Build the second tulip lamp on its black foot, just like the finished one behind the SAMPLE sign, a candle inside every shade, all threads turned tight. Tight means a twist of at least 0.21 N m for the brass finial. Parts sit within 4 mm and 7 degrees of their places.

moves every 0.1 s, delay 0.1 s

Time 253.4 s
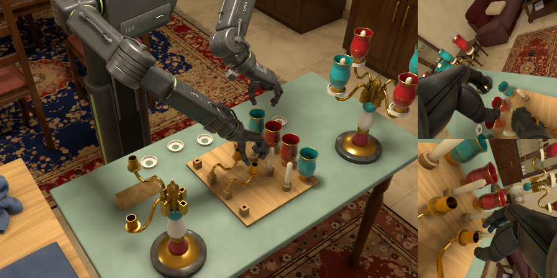C542 R532742497525590464581500558038t512514604i520564605m505565605r492534555l482532550e450650486 L535689498504600499400504500037t512486604i520436605m505436605r492466555l482467550e525613566

R498523502t501508500i500492500m501492500
R498524502t500512500i500488500m500488500
R499517501t500511500i500489500m500489500
Rt500502499i500499499m500498499
R499503501t501508498i499498499m500497498r500500498l500501499
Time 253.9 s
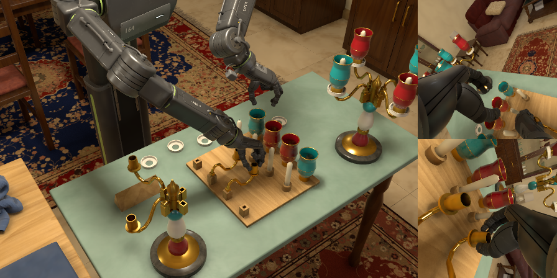C542 R532750497526590464581500558019t512523605i520554606m505554606r492534555l482532550e450658488 L535689498504600499400504500037t512486604i520436605m505436605r492466555l482467550e525613566

Rt502516495i499495498m499494497l501500498
Rt502518494i499493498m499493497r500500497
Rt502518494i499492498m500491497l501501498
Ri499491498r500500498l501500498
R500498501r500500498
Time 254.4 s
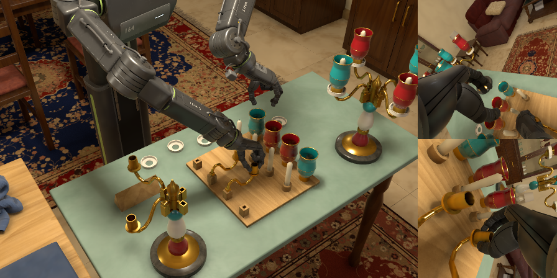C542 R532750497526590464581500558017t513525604i520554605m505554605r492534552l483533547e450659488 L535689498504600499400504500037t512486604i520436605m505436605r492466555l482467550e525613566

R500490501r500500498l500500498
R500481501
R500472501t501512497i499495498m499494498r500500498l500500498
R500466501t500514496i499495498r500500498l500500498
R499465501t501516495i499494498m499493497
